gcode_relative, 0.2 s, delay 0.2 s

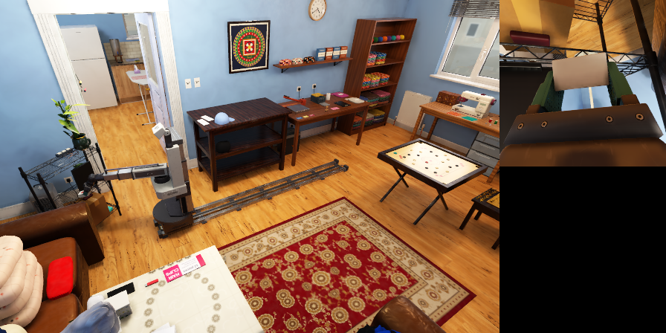R 731 -191 71, 49 -21 -85, 41 91 1, 62. Base. Camera 331 2343 1664, -40 -74 -54, -88 48 0

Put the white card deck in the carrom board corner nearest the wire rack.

G91 G1 X-24.9 Y7.7 Z0.3 A-0.5 B0.2 C2.9 S53.0
